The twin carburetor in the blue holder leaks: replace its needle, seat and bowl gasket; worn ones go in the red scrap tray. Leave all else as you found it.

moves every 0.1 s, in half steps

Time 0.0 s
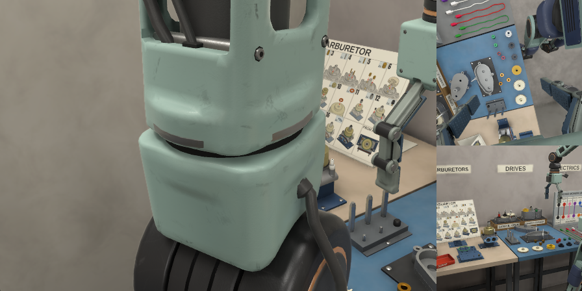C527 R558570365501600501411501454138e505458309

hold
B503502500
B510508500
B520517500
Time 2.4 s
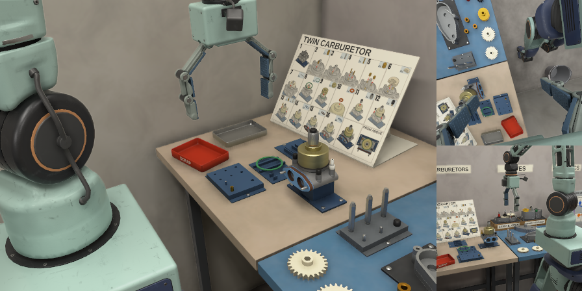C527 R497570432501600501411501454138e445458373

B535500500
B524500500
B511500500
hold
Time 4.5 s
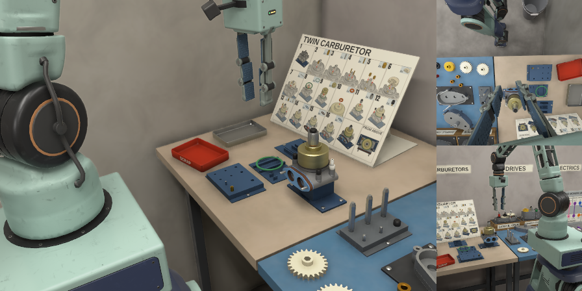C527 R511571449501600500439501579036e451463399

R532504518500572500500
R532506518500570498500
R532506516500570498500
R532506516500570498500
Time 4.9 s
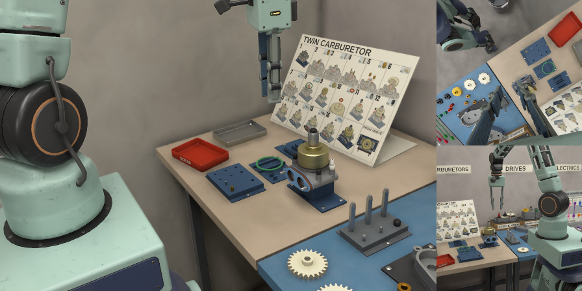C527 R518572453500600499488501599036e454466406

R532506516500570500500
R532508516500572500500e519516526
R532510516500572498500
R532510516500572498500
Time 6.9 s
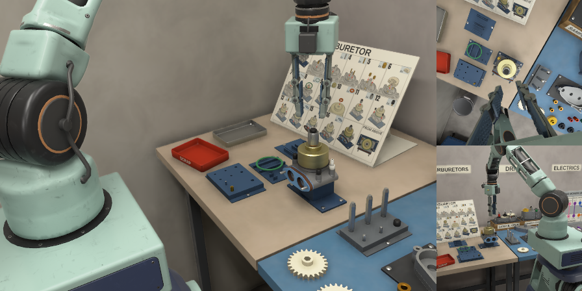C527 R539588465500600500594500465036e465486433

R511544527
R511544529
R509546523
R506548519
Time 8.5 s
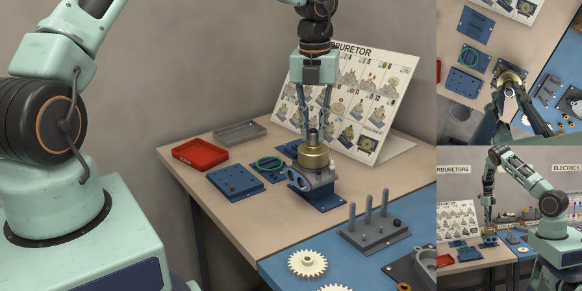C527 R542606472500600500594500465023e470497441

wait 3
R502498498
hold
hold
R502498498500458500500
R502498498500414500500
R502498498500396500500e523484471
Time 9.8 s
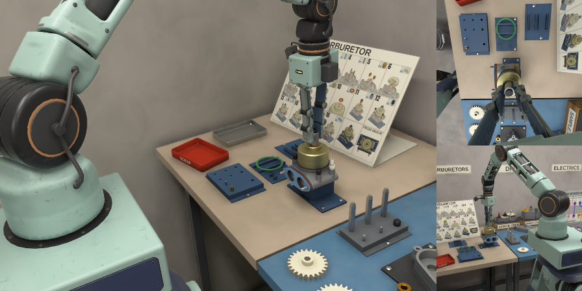C527 R542606472500600500567500574023e476493433

R504498500500394502500
R504498500500396502500
R504498500500396500500
R504498502502396500500
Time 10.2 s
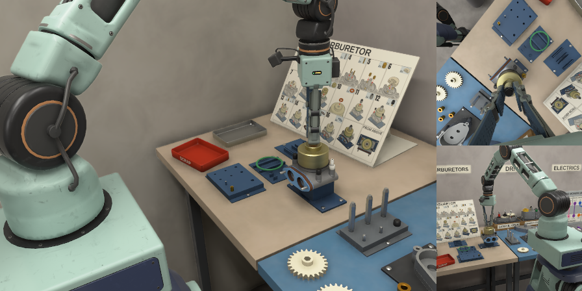C527 R542606471500600500496500600023e480491428

R504498502502394500500
R504498502502394500500
R504498502502396502500
R504498502502394502500
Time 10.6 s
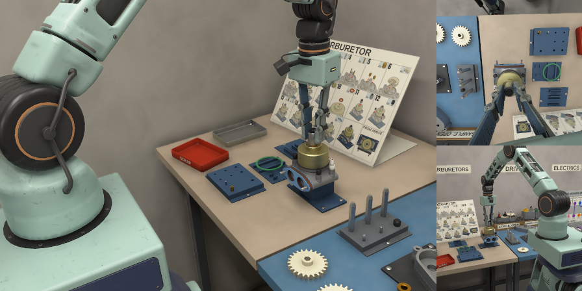C527 R542606471500600499426500568023e485491424

R502498504502394502500
R502498504502394502500e527500469
R502498504502396502500
R502498504504396502500
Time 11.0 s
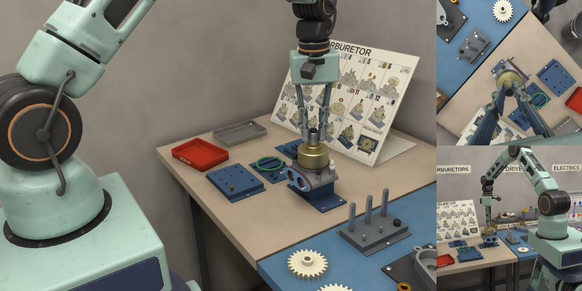C527 R542606471501600499400500496023e489491418

R502498504502396502500
R500498504502394502500
R500498504502394502500
R500496504502394502500
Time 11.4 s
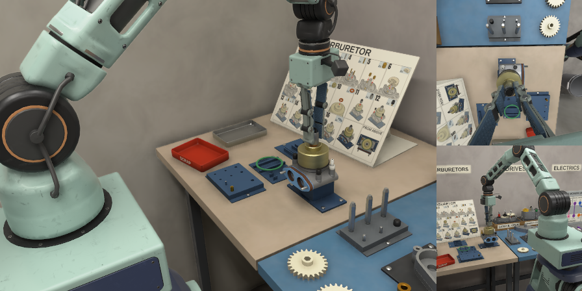C527 R542606471501600500432500426023e494492413

R500496504500396502500
R500496504500396502500
R500496504500402502500
R500496504500438502500
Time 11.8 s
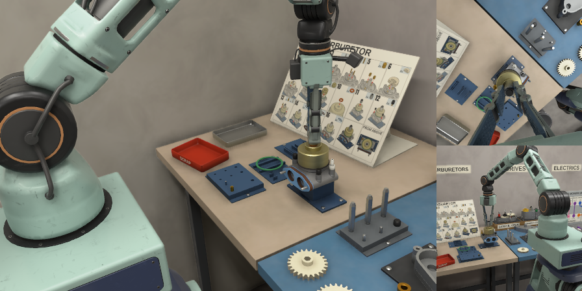C527 R542606471500600499498499400023e498494409

hold
hold
hold
R500496502502500500510
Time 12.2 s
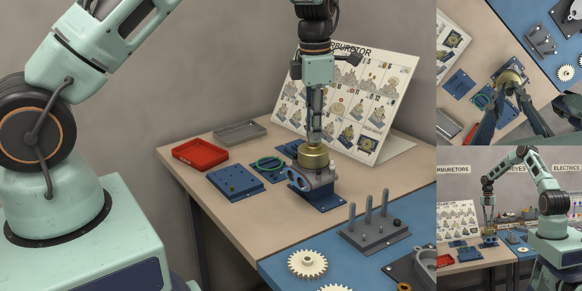C527 R542606471500600499502499400023e499494408

R500496502502500500509
R498498502
hold
R500502500498524500500
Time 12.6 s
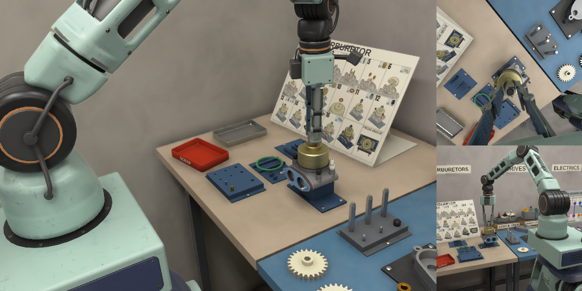C527 R542606472500600500500500400032e498494408

R500500500498568500500
R500500500500596500500e486492516
R498500500500606500500
R498502498498606500500
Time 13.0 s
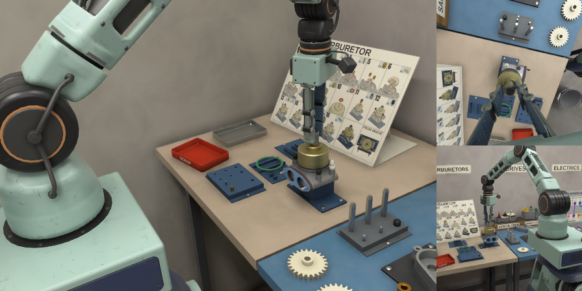C527 R542606472500600500435500424032e495493411

R500500500498606498500
R502498500500606498500
R500500500500606500500
R500502498498606500500
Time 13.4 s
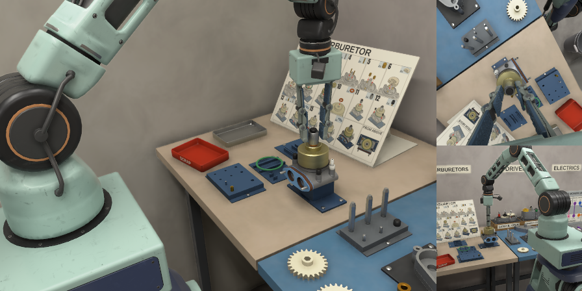C527 R542606472500600500400500494032e491491417

R500500500498606500500
R500498500500606498500e482498518
R500500500500606498500
R500500500498606500500
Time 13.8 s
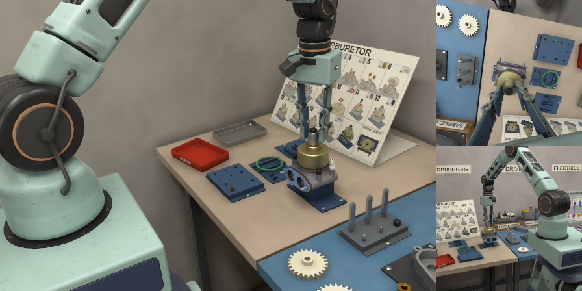C527 R542606472500600500426500567032e486491421

R500500500498606500500
R500500500500606500500
R500500500500606498500
R500500500498606498500
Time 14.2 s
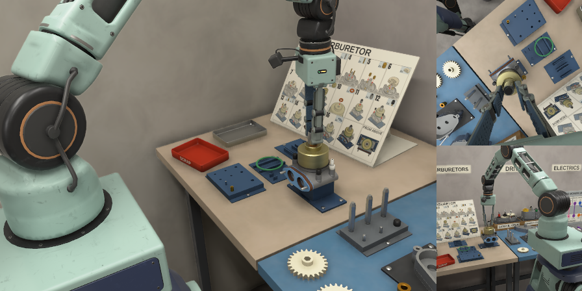C527 R542606472500600500498500600032e481491427

R500502500498604500500
R500500500500606500500
R500500498500606498500
R500500500500604498500e484506520
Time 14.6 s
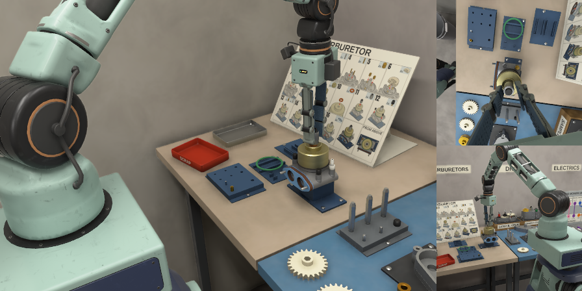C527 R542606472500600500570500571032e477493432

R500500500498606500500
R500500500498606500500
R500502500500606498500
R500500500500606498500
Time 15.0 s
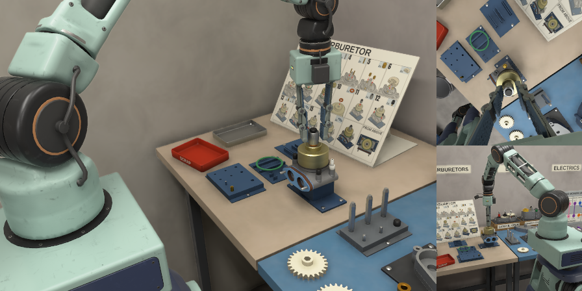C527 R542606472500600500600500499032e473495437

R500500500500606500500
R500500500498580500482
R500500500498538500500
R500500500500510500500
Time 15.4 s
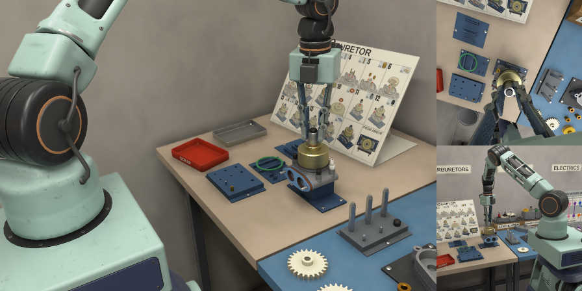C527 R542606472500600500589500454023e470497441

hold
hold
hold
R502500498500476500500
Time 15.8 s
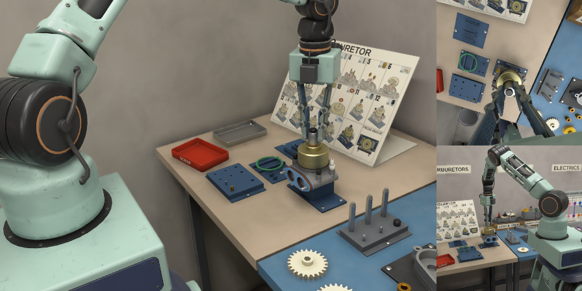C527 R542606472500600500590500456022e470497441

R502500498500434500500
R502500498500404500500
R502500498502394500500
R502500498502392500500
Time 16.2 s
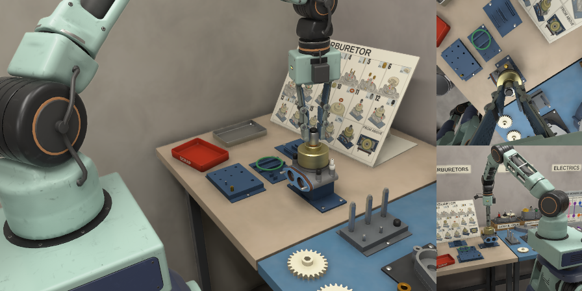C527 R542606472500600500597500524022e473495437

R502500498500392502500
R504502498500392502500
R504502498500392502500e529490469
R504502500500392502500
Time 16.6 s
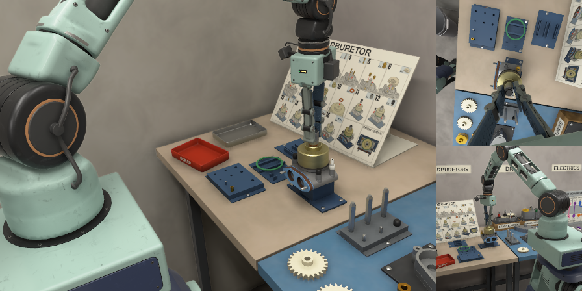C527 R542606472500600500551500586022e477492432

R504502500500392502500
R504502500500392502500
R504502500502392502500
R504502500502392502500
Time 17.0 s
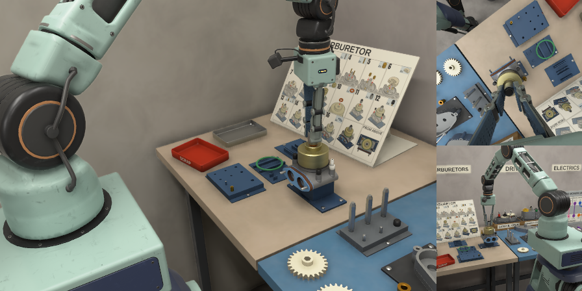C527 R542606471500600500473500596022e482491426

R504502502502392500500
R504502502502392500500
R504502502502392500500
R504502502502392502500
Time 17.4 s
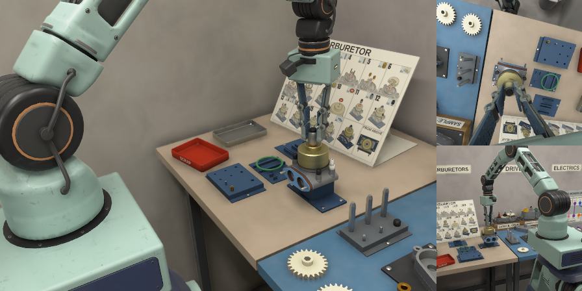C527 R542605471500600499412501547022e486491422

R504502502502394502500
R502502502502394502500
R502502502502392502500
R502502502502392502500
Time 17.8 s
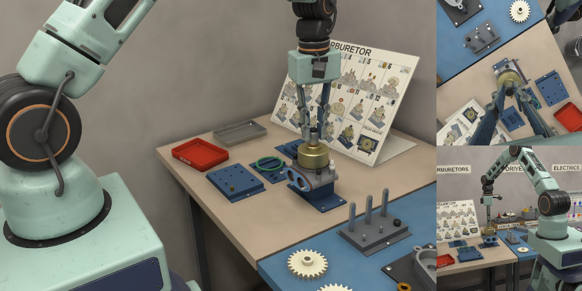C527 R542605471501600500405501470022e490491417

R502502502502392502500e529510471
R502502502502392502500
R502502502500392502500
R500502502500392502500
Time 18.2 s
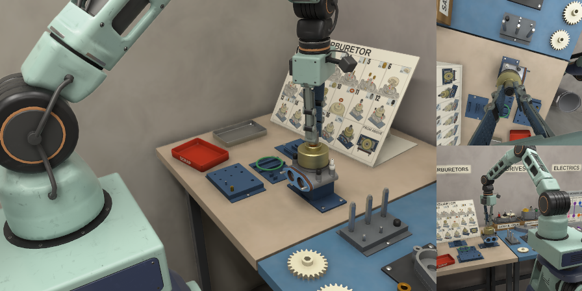C527 R542606471501600500455500411022e495492411

R500502502500392502500
R500502502500418502500
R500502502500460502500
hold
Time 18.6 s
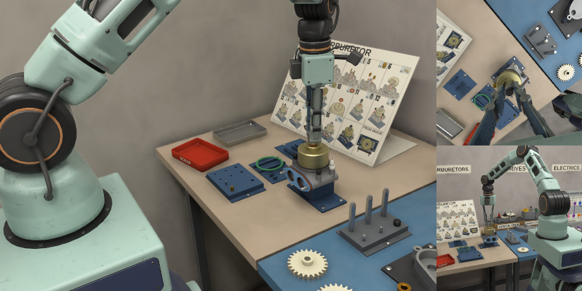C527 R542606471500600500501500400022e498494408

hold
R500502500500500500510
hold
hold
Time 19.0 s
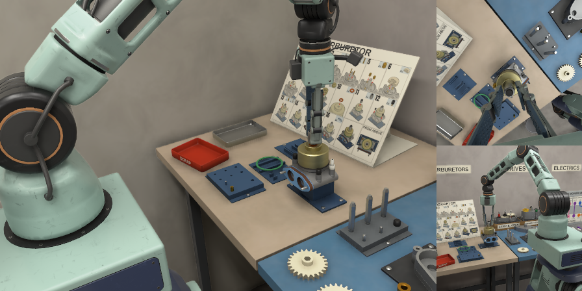C527 R542606471500600500502500400033e498494408

hold
R500498500500508500500
R500500500500544500500
R500500502500584500500
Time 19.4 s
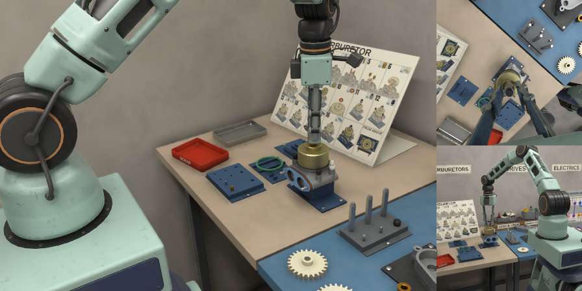C527 R543606471500600500479500402033e498494409

R500500502500602500500
R500500500498606500500e484492520
R500500498498606500500
R500500500500606498500
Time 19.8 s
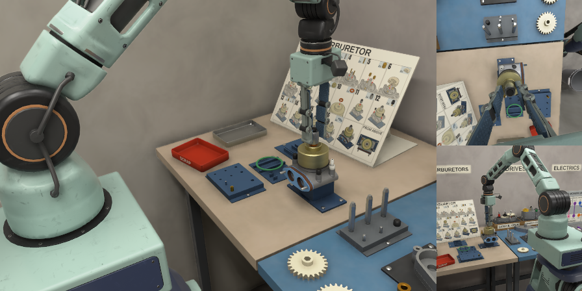C527 R543606471500600500415500447033e494492413

R498500502500606498500
R498500500498606500500
R500500500498606500500
R502500500498606500500
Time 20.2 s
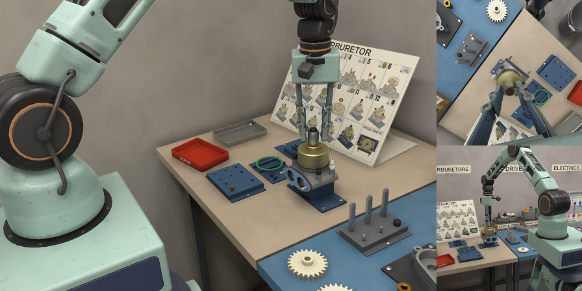C527 R542606471500600500403500524033e489491419

R500500500500606500500
R500500500500606498500
R500500500498606498500e482500518
R500500500498606500500
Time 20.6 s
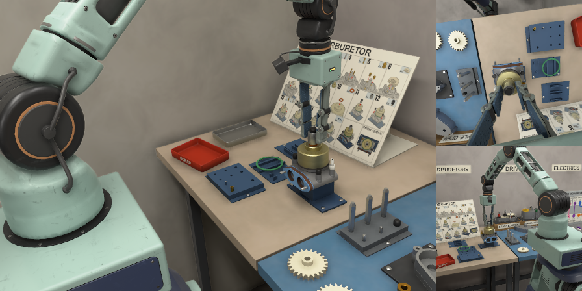C527 R542606472500600500450500586033e485491424

R500500498500606500500
R500500500500606498500
R500500500498606498500
R500502500498606500500
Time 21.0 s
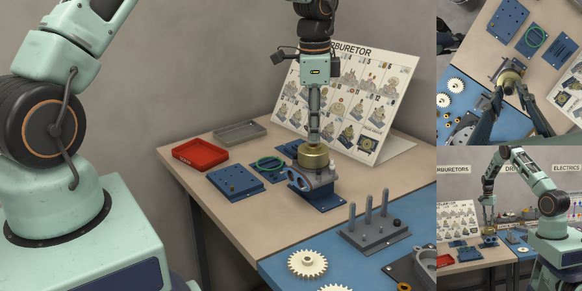C527 R542606471500600500527500596033e480491429

R500502500500606500500
R500500500500606498500
R500498500498606498500
R500500500498606500500
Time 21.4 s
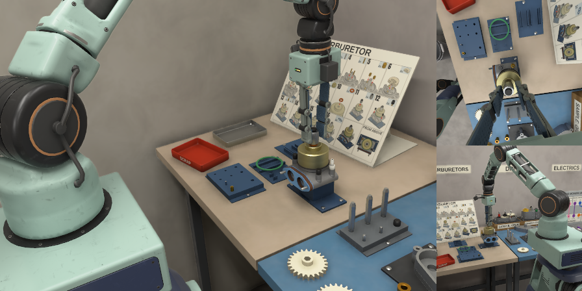C527 R542605472500600500588500547033e476493434

R500502500500606500500
R500500500500604498500
R498500500498606498500
R500500500498598500481
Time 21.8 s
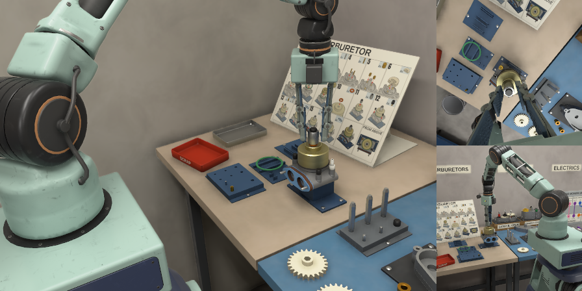C527 R542606472500600500596500471033e471496440

R502500500500560500500
R500500500500522498500
hold
R502500500500500500500
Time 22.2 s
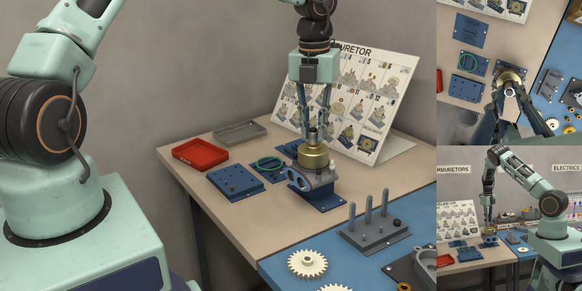C527 R542606472500600500589500454023e469497441

hold
R502500498500492500500
R502500498500454500500e512490484
R502500498500416500500
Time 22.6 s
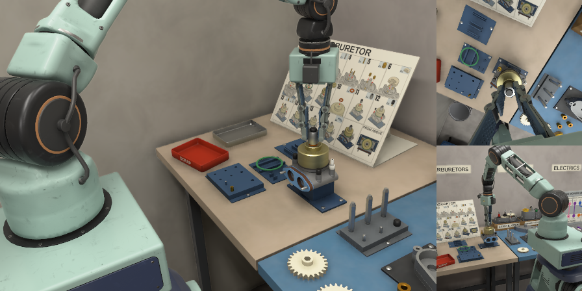C527 R542606472500600500597500475022e471496440

R502500498500398502500
R502500498500392502500
R502502498502392502500
R504502498502394502500
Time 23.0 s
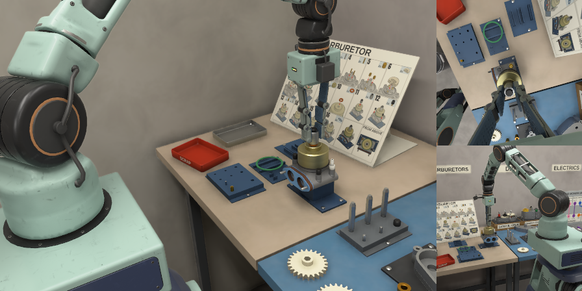C527 R542606472500600500586499552022e474493435

R504502498500394502500
R504502500500394502500
R504502500500394502500
R504502500500392502500
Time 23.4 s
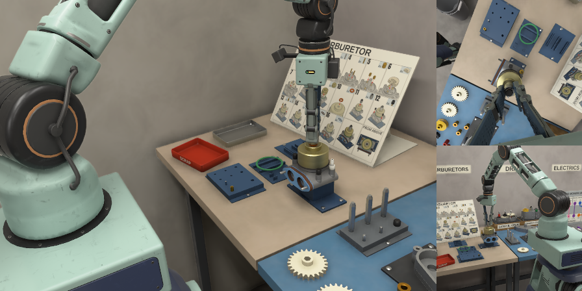C527 R542606472500600500523500597022e479492430

R504502500500392500500
R504502500500392500500
R504502500500392500500
R504502502502394500500e527498471
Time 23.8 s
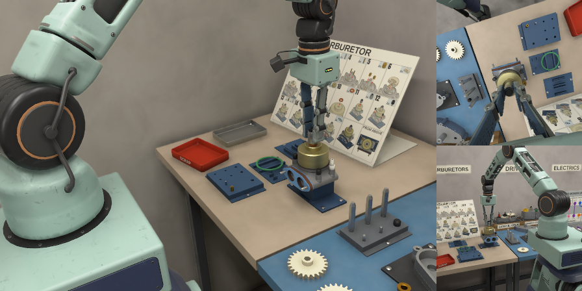C527 R542605471500600500446500584022e483491425

R504502502502392502500
R504502502502392502500
R504502502502394502500
R502502502502392502500
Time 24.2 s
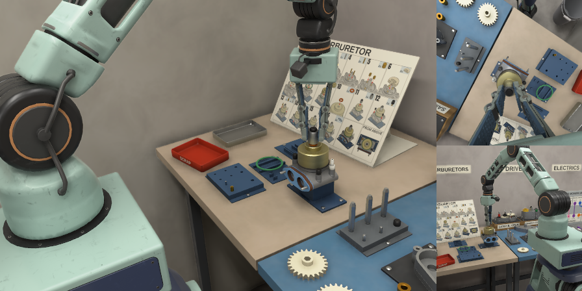C527 R542605471500600499402500520022e488491420

R502502502502394502500
R502502502502392502500
R502502502502392502500
R502502502502392502500
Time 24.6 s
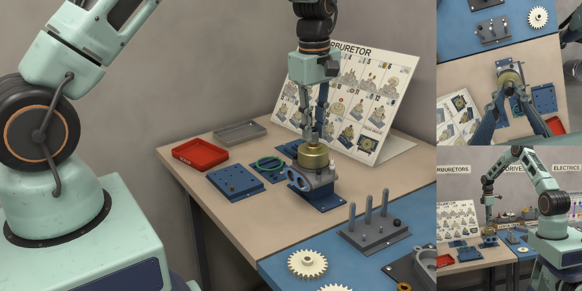C527 R542605471500600500418500443022e492491415

R502502502502392502500
R502502502500394502500e527512473
R502502502500392502500
R502502502500400502500
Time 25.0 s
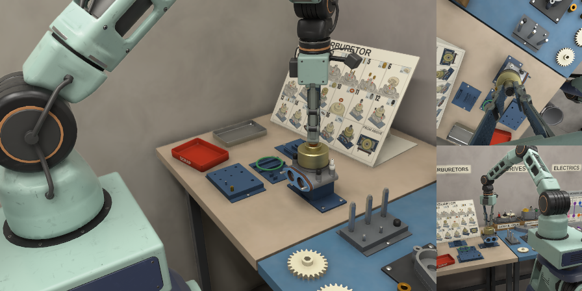C527 R542606471500600500484500401022e497493409

R500502502500438502500
R500502500500478500500
R500502500500496500500
hold
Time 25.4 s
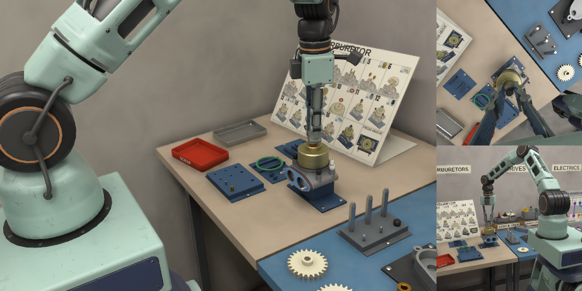C527 R542606471500600500502500400022e499494408

R500502500500500500510
hold
hold
hold
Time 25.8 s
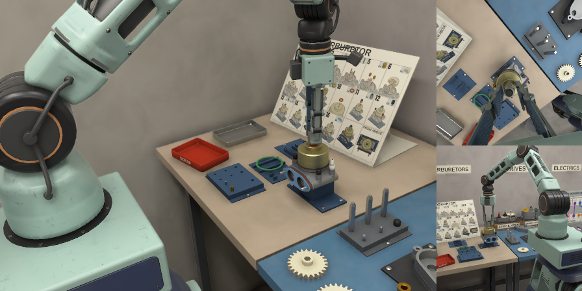C527 R542606471500600500502500400033e499494408

R500498502500508500500
R500500502500544500500
R500500500500584500500
R500500500500604500500
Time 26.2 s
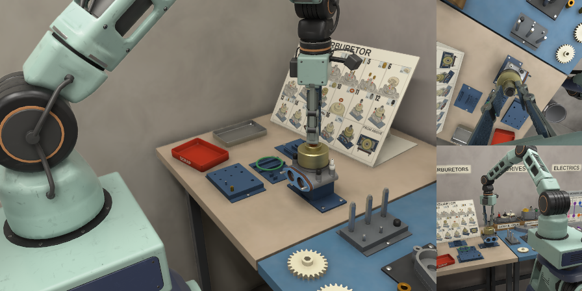C527 R542606471500600500460500408033e497493410

R500500500498604500500
R500500500498606500500
R500500500500606498500
R500500500500606498500e482494518
